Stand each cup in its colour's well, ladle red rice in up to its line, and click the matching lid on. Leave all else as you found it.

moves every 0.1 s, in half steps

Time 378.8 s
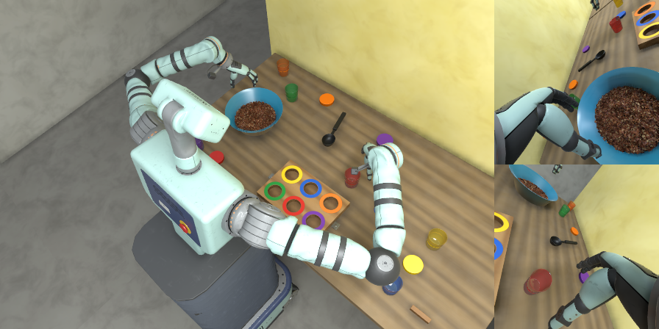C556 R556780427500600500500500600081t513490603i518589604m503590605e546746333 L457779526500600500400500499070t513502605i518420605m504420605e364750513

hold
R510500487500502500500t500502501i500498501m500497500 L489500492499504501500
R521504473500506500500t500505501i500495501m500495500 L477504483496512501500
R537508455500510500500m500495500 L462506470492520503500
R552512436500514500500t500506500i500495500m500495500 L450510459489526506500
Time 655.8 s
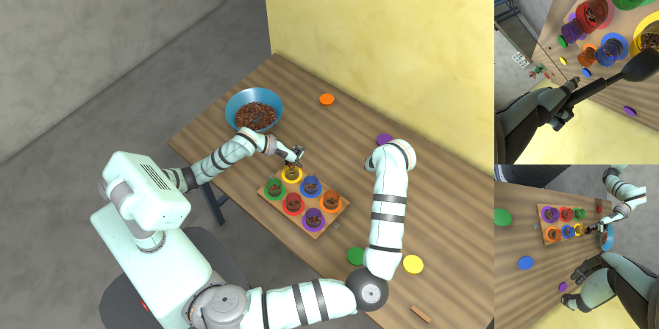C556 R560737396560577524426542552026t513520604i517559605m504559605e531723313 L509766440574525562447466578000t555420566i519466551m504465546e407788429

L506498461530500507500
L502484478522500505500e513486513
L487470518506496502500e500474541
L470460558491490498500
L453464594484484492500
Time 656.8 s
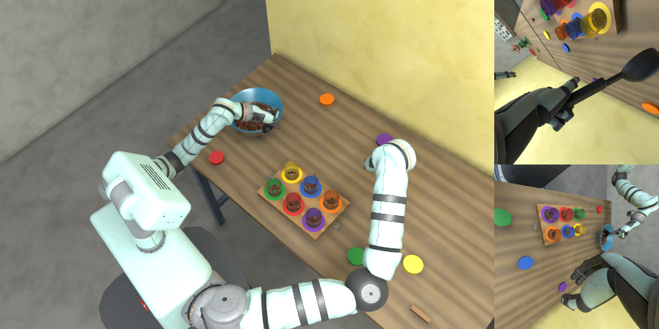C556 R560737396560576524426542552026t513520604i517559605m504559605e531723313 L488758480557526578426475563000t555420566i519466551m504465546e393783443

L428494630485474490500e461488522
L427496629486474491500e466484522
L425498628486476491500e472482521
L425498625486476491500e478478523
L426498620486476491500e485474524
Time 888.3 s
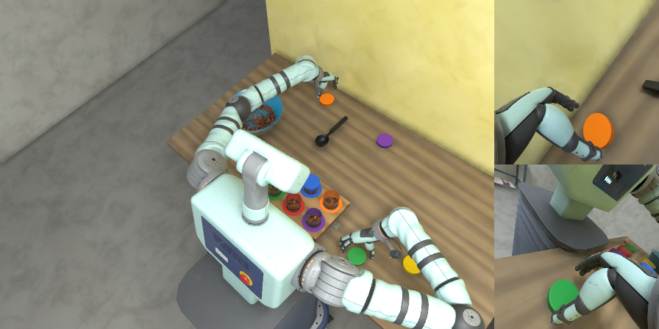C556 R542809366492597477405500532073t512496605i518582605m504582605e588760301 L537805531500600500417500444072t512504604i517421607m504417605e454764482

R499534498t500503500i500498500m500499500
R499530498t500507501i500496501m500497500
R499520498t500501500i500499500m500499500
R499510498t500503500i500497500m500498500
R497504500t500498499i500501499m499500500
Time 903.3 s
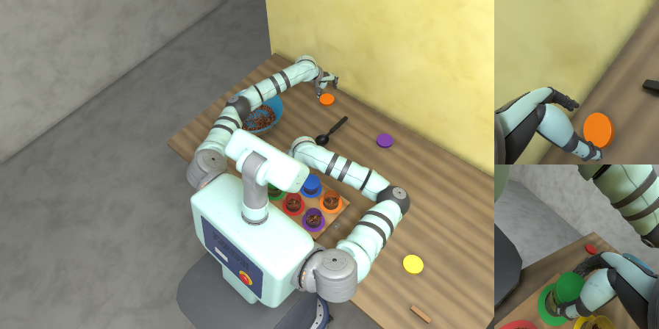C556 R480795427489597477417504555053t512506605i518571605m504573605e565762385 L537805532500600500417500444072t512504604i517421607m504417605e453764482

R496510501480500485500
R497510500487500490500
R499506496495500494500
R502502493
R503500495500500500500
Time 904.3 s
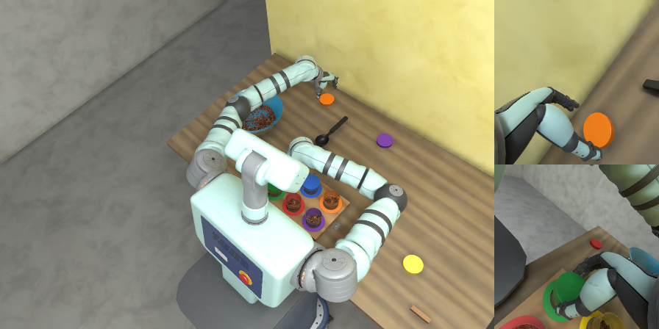C556 R480799427490596475417506555053t513506605i518571605m504572605e564764385 L537805532500600500417500444072t512504604i517421607m504417605e454764482

R502504496512500508500t500502500i500498500m500499500
R500500497t499500500i500501500m500501500
Rt499499500i500501500m500502500
Rt499498500i500502500m500502500
Rt500498500i500503500m500503500
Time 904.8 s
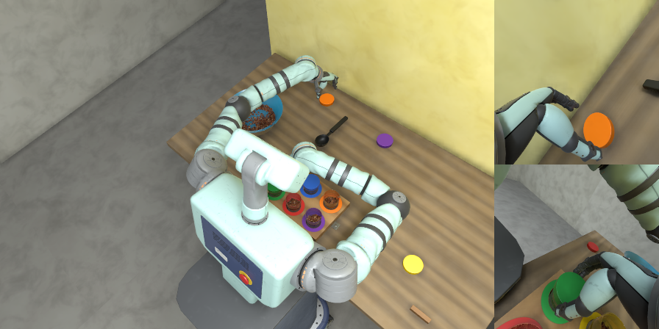C556 R480800427487597480417500556057t512504605i518573606m504574605e566767383 L537805532500600500417500444072t512504604i517421607m504417605e453764482

Rt500494500i500506500m500505500
Rt500495500
Rt500497500m500503500
hold
Ri500501500
R500490497
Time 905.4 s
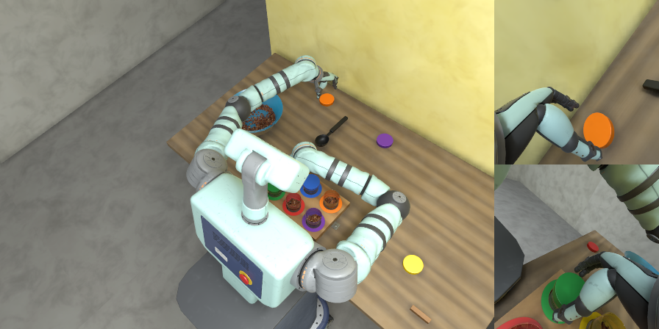C556 R480800427487597480417500556068t512499605i518579606m504579605e566767383 L537805532500600500417500444072t512504604i517421607m504417605e454764482

R500482497t501497500i500504500m500503500
R503476500i500503500
R511472504500504500500m500503500
R531470513502510499500
R553470521502516496500e526484481
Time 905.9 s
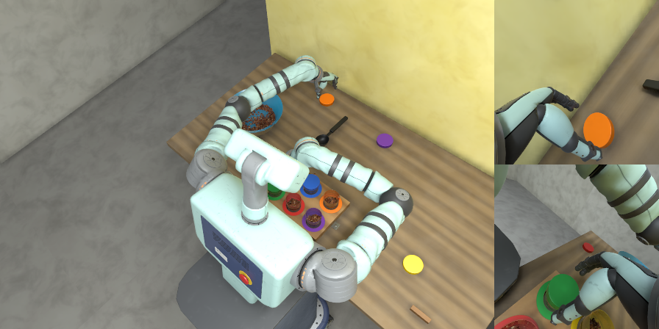C556 R484794429486597481419500558074t513496605i518582606m504582605e568763382 L537805532500600500417500444072t512504604i517421607m504417605e454764482

R575480532502524496500
R587492537502528493500
R594496539502530493500
R594496539504532492500
R593498540504532492500
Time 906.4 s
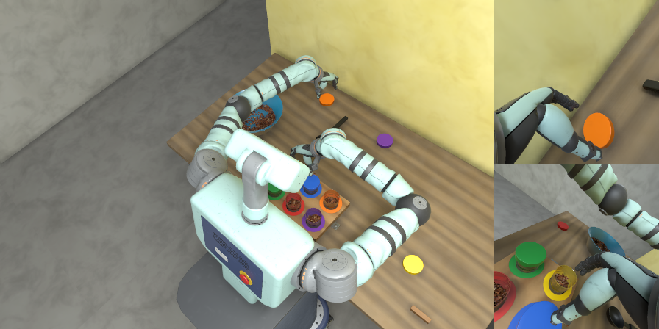C556 R507792439487598486437503578074t513496605i518582606m504583605e577759374 L537805532500600500417500444072t512504604i517421607m504417605e453764482

R593498540504532492500
R593496540504530492500
R594496539505530493500
R593498540505532493500
R593498540504532492500
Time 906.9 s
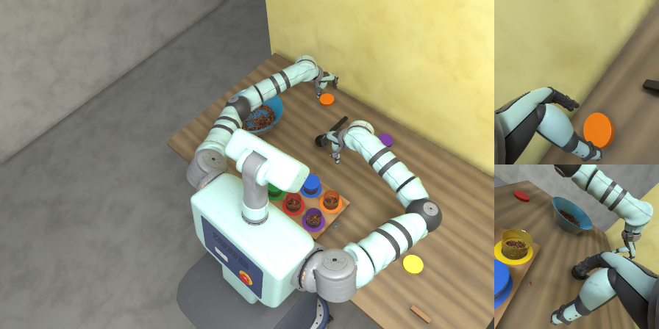C556 R533792452490599492463503593074t513496605i518583606m504583605e581756369 L537805532500600500417500444072t512504604i517421607m504417605e453764482

R593496540504532492500
R593496540504532492500
R593498540504530492500
R593498540504530492500
R591496542504532492500
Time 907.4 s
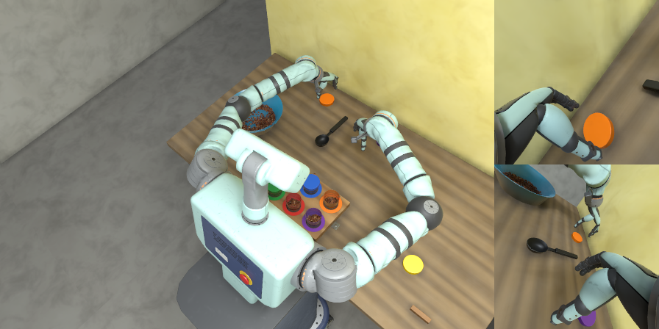C556 R560792464495600497492503600074t513496605i518583606m504583605e580754370 L537805532500600500417500444072t512504604i517421607m504417605e453764482

R590498540504532492500
R582508536504528492500
R571520533503522495500
R553538524503514495500
R535552515502508496500
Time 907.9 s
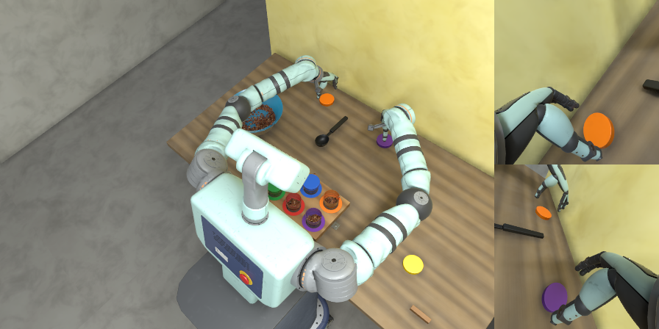C556 R581797474499600499515501599074t513496605i518583606m504583605e575755377 L537805532500600500417500444072t512504604i517421607m504417605e453764482

R518546506
R507530502
R502514499
hold
hold
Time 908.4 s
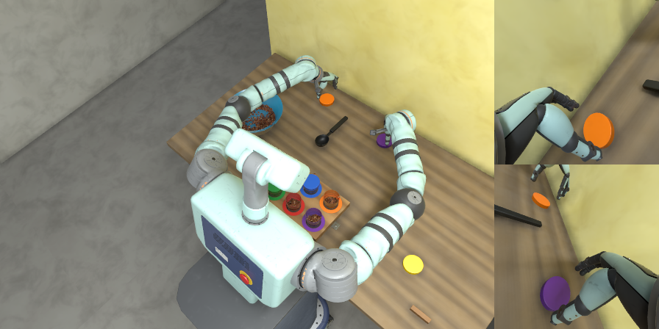C556 R584805475500600500516501599074t513496605i518582606m504583605e573759379 L537805532500600500417500444072t512504604i517421607m504417605e453764482

hold
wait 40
R498502494
R496512495
R497524497
R497532497t500503500i500498500m500497500
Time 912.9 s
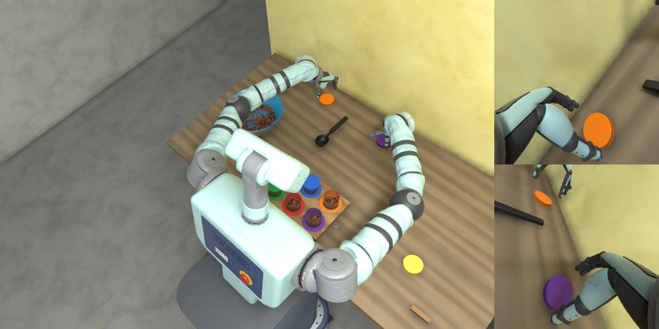C556 R584808475500600499516501599074t513496605i518583606m504583605e572760379 L537805532500600500417500444072t512504604i517421607m504417605e453764482

R497532497i500499500m500499500
R497528497t500507501i500496501m500497500
R497520497t499500500i500501500m500499500
R499512496t500504500i500498500m500498500
Rt500498499i500501499m500499500
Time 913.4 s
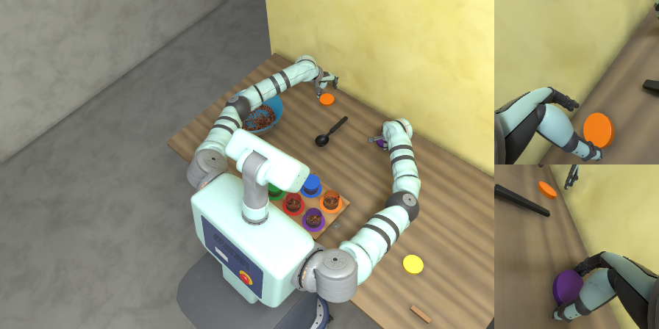C556 R584816475500600499516501599067t513500605i518580606m504580605e570764380 L537805532500600500417500444072t512504604i517421607m504417605e453764482

Rt500501500m500499500
Rt500499500i500499500m500498500
Rt500503500m500499500
Rt500507500i500496501m500498500
Rt500503500i500496500m500495500
Rt500504500m500495500
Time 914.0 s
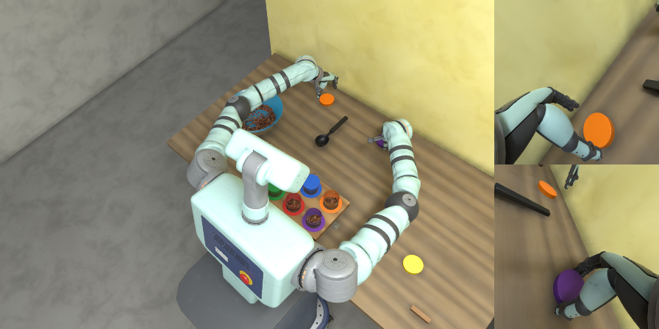C556 R584816475500600500516500599058t513505605i518576606m504575605e570764380 L537805532500600500417500444072t512504604i517421607m504417605e453764482

Rt500504500m500495500
Ri500497500m500495500
Rt500498500i500496500m499500500
Rm500501500
Rt500503500i500501500m500499500
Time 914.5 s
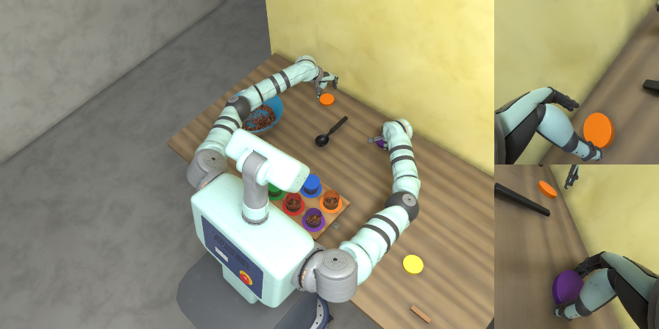C556 R584816475500600500516500599057t513504605i518573606m503574605e570764380 L537805532500600500417500444072t512504604i517421607m504417605e453764482

Rt500510500i500499500m500497500
Rt500511500i500498500
R496494495t500508500i500496500m500496500
R495480494i500495500
R494462489
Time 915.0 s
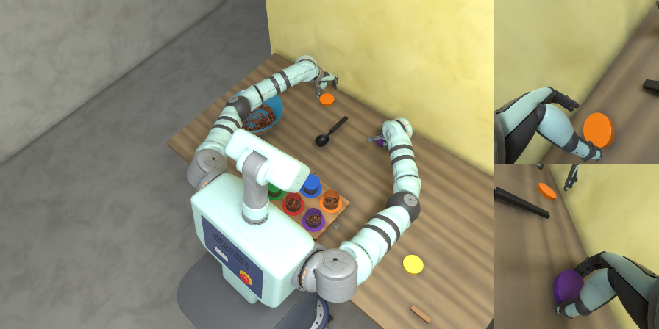C556 R583814475500600500516500599054t513507605i518574605m503573605e571764379 L537805532500600500417500444072t512504604i517421607m504417605e453764482

R491436486
R488414482
R483410476500496500500
R476420471500490500500e525462480
R468446464501480502500
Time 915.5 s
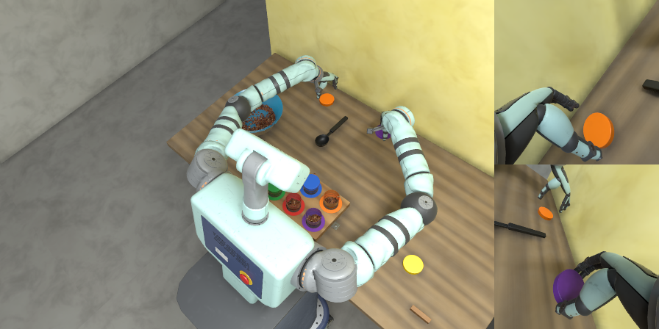C556 R578793470501600500511500599054t513507605i518574605m503573605e578754373 L537805532500600500417500444072t512504604i517421607m504417605e453764482

R460472455498472501500
R457488447498466501500
R453494446498464501500
R451496444498464501500
R450498443500462503500
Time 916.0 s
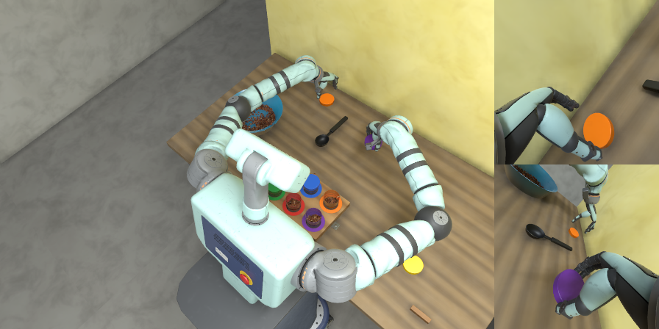C556 R566791456501600500479500598054t513507605i518574605m503573605e585755363 L537805532500600500417500444072t512504604i517421607m504417605e453764482

R451500444500462503500
R450498445498462501500
R450498445498462501500
R450498445498462501500
R453500446498462501500
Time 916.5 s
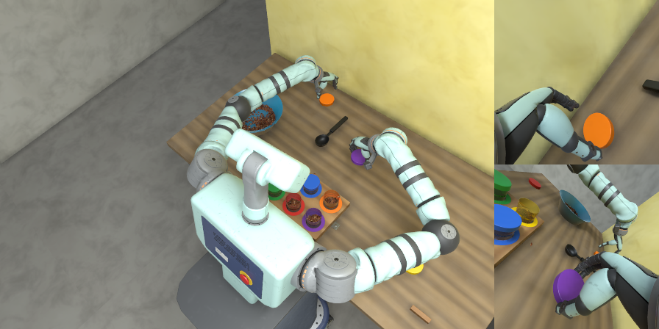C556 R553791441501600500447500585054t513507605i518574605m503573605e588758354 L537805532500600500417500444072t512504604i517421607m504417605e453764482

R453498446498462501500
R451498444498462501500
R450498445500462503500
R450498445500462503500
R451500447498462501500
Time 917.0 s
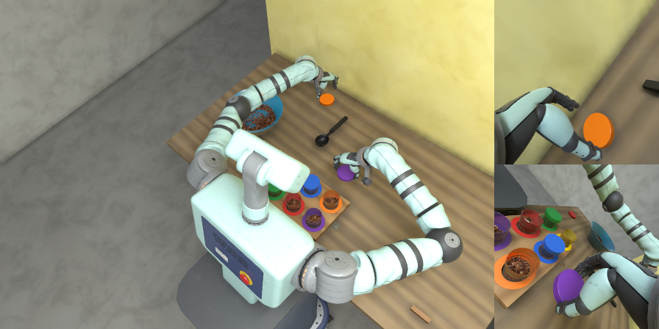C556 R540791427500600500421500561054t513507605i518574605m503573605e589760350 L537805532500600500417500444072t512504604i517421607m504417605e453764482

R451498447500462500500
R451498447500462500500
R451498444498462501500
R451498444498462501500
R450498445498462501500
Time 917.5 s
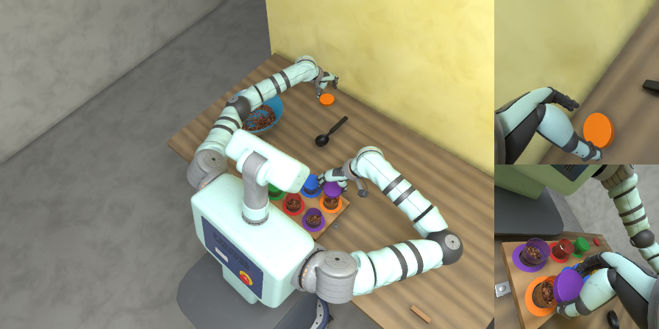C556 R527791412501600501405500530054t513507605i518574605m503573605e589761349 L537805531500600500417500444072t512504604i517421607m504417605e453764482

R450500445498462501500
R451500447498462501500
R451498447498462501500
R455502452498466501500
R462510456500472500500
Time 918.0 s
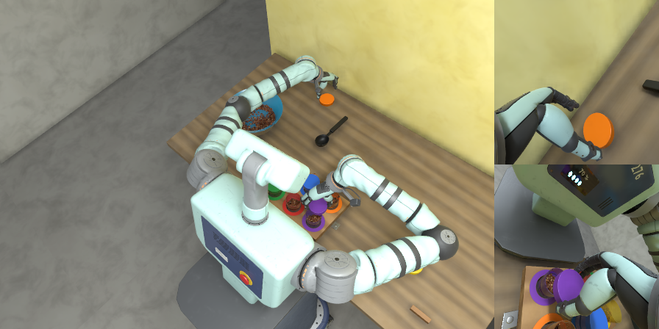C556 R515792399500600500400500497054t513507605i518574605m503573605e588762352 L537805532500600500417500444072t512504604i517421607m504417605e453764482

R472512469500482500500
R482510481498490501500
R492506491
hold
hold
hold
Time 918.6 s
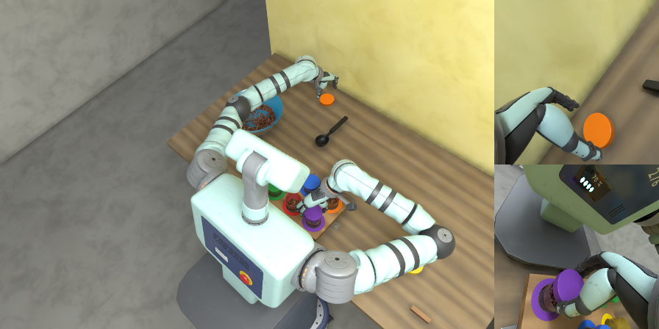C556 R511794396500600499401500490054t513507605i518574605m503573605e587764354 L537805532500600500417500444072t512504604i517421607m504417605e453764482

hold
hold
R500500500
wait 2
Rt501508499i499495500m501496499
hold
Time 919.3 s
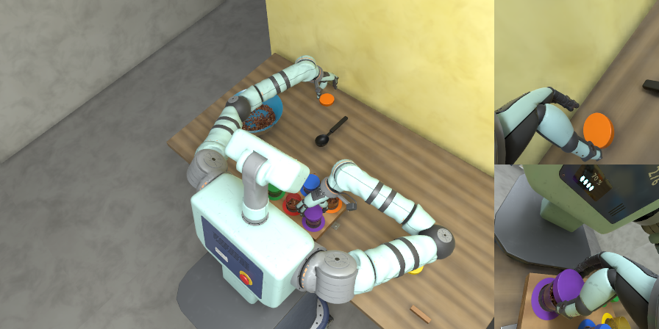C556 R511795396500600499401500490054t513507605i517574605m503573605e587764354 L537805532500600500417500444072t512504604i517421607m504417605e453764482

hold
hold
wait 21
Rt499508500i500496500m500496500
hold
hold
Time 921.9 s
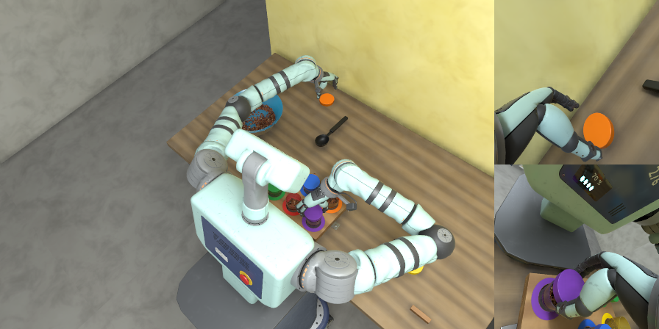C556 R511795396500600499401500490054t513507604i517573605m504573605e587764354 L537805532500600500417500444072t512504604i517421607m504417605e453764482

hold
hold
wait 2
R499498498500500497500
R496504501495500488500 L499504496
R495510504488500479500 L499512496
